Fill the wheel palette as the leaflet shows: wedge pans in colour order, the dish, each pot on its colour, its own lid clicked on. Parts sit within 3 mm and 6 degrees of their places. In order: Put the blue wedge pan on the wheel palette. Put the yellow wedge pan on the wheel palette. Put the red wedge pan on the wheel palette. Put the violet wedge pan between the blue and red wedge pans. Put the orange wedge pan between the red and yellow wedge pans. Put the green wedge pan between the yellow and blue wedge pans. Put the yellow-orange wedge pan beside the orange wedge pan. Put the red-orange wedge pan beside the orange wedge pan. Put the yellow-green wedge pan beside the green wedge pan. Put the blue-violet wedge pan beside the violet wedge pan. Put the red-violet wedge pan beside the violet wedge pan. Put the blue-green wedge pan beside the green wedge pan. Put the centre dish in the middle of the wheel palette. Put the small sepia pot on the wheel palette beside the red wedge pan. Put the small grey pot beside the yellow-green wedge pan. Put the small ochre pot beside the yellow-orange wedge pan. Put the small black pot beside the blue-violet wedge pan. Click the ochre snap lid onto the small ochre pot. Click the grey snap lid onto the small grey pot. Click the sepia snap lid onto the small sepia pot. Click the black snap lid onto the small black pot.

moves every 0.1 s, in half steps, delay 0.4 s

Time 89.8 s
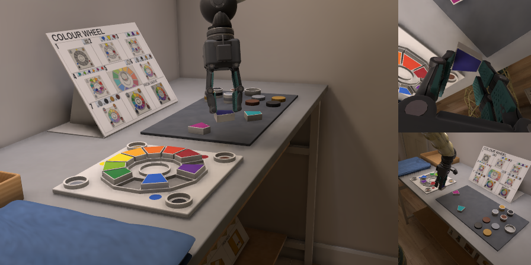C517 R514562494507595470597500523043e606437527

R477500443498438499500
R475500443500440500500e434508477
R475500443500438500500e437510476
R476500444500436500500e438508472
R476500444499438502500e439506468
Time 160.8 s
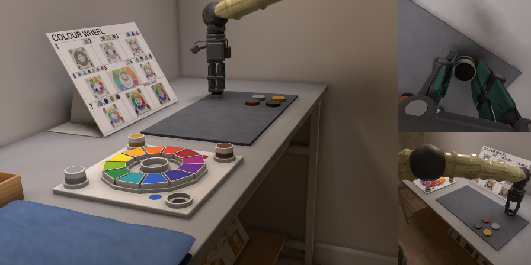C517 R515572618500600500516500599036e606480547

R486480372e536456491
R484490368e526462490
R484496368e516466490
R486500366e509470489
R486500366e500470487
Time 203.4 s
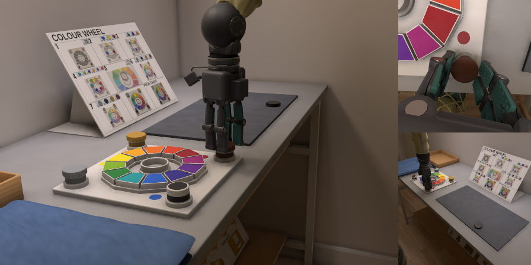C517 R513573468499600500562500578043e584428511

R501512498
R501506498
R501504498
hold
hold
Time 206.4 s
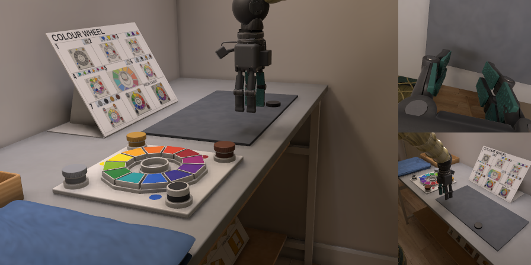C517 R534566524500600499541501591056e636444535

R544500619501482498500e549542512
R544502619501484498500e542540512
R541508614503484500500e532538511
R539514604503486500500e521534509
R529524584503490500500e508528509
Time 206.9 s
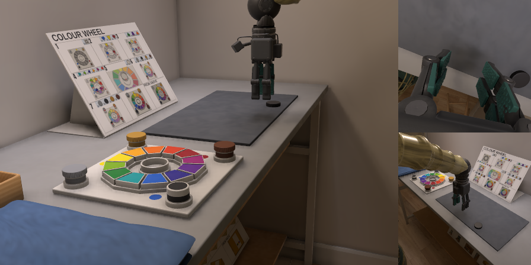C517 R545566553500600499527501596056e652455539

R522530562e500524510
R510530535e494514508
R504528511e491510505
R500514500e493504502
R498504499e497500500
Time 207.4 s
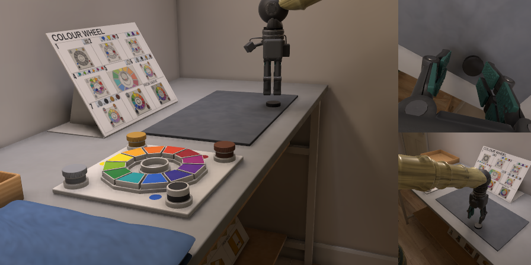C517 R556572581500600499515501599056e660467543

Re497498500
hold
R500498497
R500498497
hold
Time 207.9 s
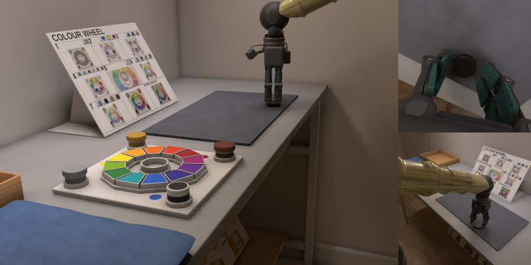C517 R557576583500600500515500599056e659468544

R498498496
hold
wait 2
R503506500
R504514501
R503520500
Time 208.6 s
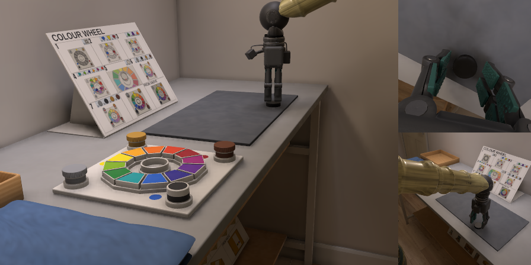C517 R557575583500600500515500599056e659468544

R500518500
R498510499
hold
R501498498
hold
hold
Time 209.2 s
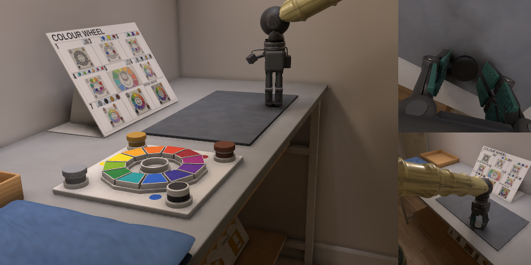C517 R557580583500600500515500599056e658469544

hold
hold
R500500500
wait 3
R498498499500500500477
Re502504501
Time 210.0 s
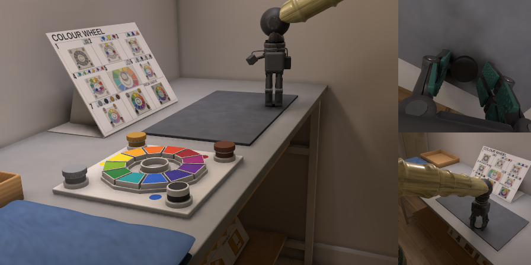C517 R557580583500600500515500599056e658469544

hold
hold
hold
hold
R500488497
R500468497
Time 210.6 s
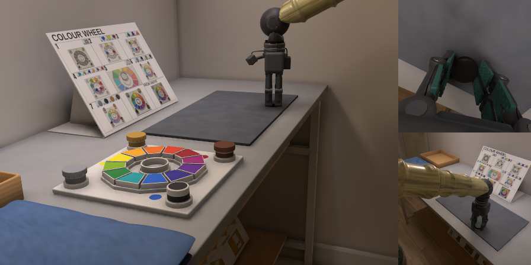C517 R557580583500600500515500599043e658469544

R494450482e512484492
R485442459e509476489
R473448432e497468487
R461462406e483464489
R455476391e472462490
R455488385e461462491
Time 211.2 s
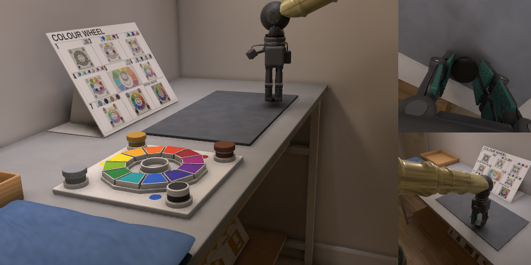C517 R556572581500600500515500599043e660466543

R454496382e454462490
R454500382e444464490
R452500382e439464489
R452500382e432464488
R454500382e425464485
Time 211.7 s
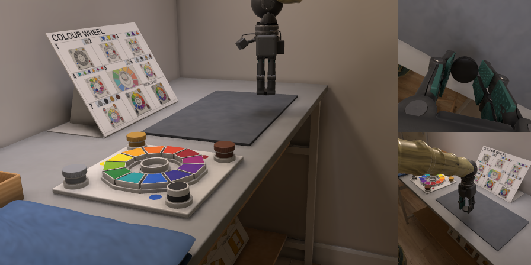C517 R547565557500600501515499599043e655457540

R454500382e418466479
R453500381e415466477
R452500382e411466473
R453500384e406468466
R453500384e404472462
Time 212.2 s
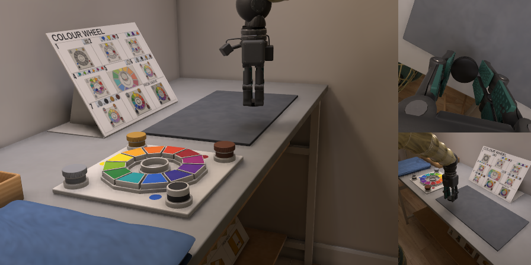C517 R533565522501600501515499599043e632444535

R452500382500498500500e401474460
R452500382e400476454
R452500382e403478448
R452500382497500500500e404482444
R452500382e405484440
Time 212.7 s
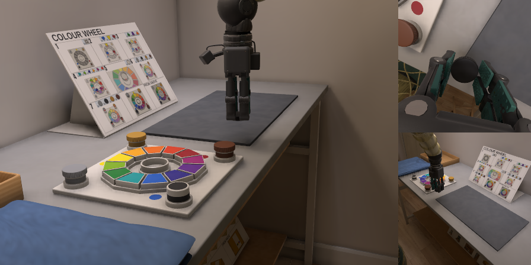C517 R520565490500600501515499599043e606434525

R452500382e407486437
R452502382e408490432
R452502382e411494429
R452500385e419498428
R456502393e427502432
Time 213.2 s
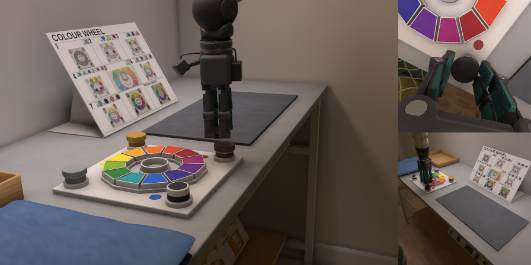C517 R509565462501600501514499599043e585429512

R461504406e436504439
R468504422e448506450
R476508444e462508464
R485512467e475510477
R491514485e485508487
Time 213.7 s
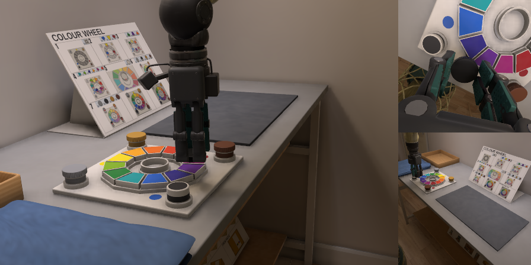C517 R496565431501600501514499599043e561427492

R497510495e491504495
R501506498e496502499
Re498500499
R500502500
hold
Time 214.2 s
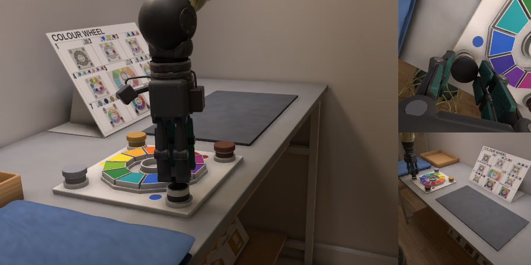C517 R491568418501600500514500599043e551429482

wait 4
R502500501
hold
hold
hold
R498502499
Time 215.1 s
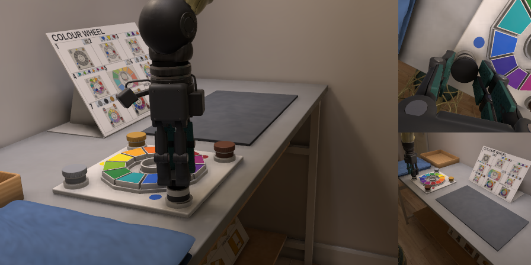C517 R491569418501600500514500599043e551429482

R498506499
R498508499
R500510500
R500510500
R500510500
R500512500
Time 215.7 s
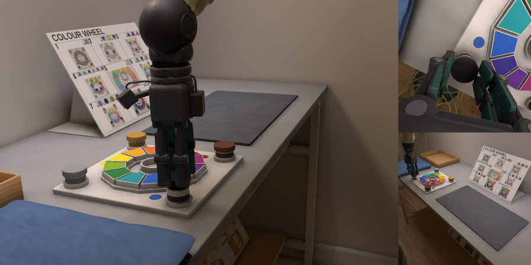C517 R491569418501600500514500599043e551429482

R501512498
R501510498
R500510500e494506501
R500516500e492510501
R500520500500500500500e491510498
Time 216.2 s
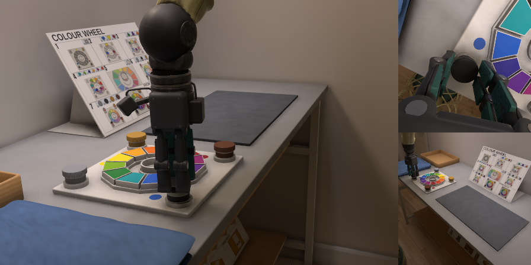C517 R491573418501600500514500599043e549431481

R500520500e490510497
R498520499
R498516499
R500512500
R500506500
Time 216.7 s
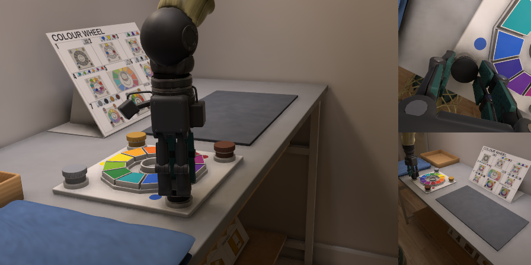C517 R491573418500600500514500599043e548431481

R500504500
hold
hold
R500500500
hold
hold
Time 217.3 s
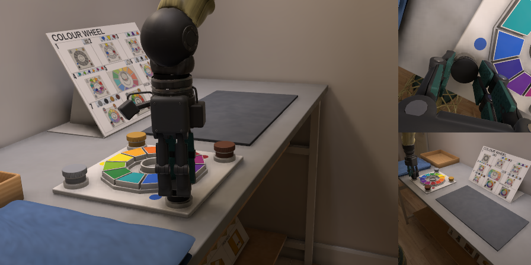C517 R491573418500600500514500599042e548431481

hold
R500500500500500500533
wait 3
R498494499
R498480499
R500460497
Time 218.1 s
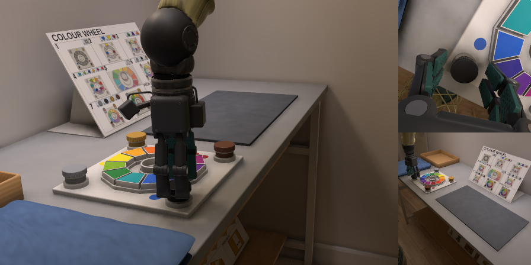C517 R491573418500600500514500599076e548431481

R504440493e532476511
R504426485e536472506
R505422468e532468495
R509426451e525468482
R514436436e515468469
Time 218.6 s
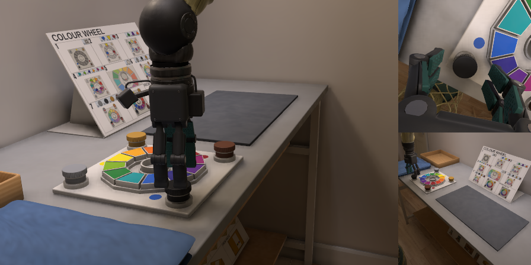C517 R491567418500600500514500599076e551429481

R513450433e506474464
R511466442e500482469
R509480458e498490477
R505492481
hold
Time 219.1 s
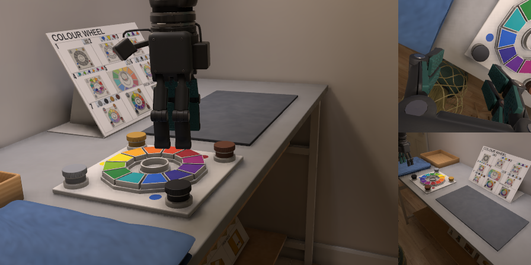C517 R494547404500600500514500599076e559418476

hold
hold
hold
hold
hold
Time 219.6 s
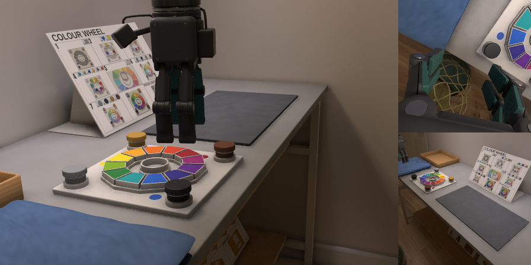C517 R495544398500600500514500599076e559417473

hold
hold
hold
hold
hold
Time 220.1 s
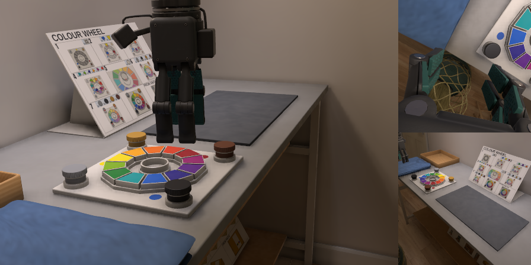C517 R495544398500600500514500599076e559417473

hold
hold
hold
hold
hold
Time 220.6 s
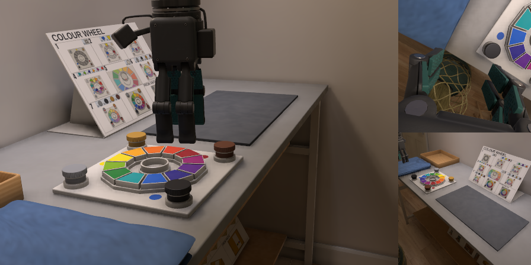C517 R495544398500600500514500599076e559417473

done
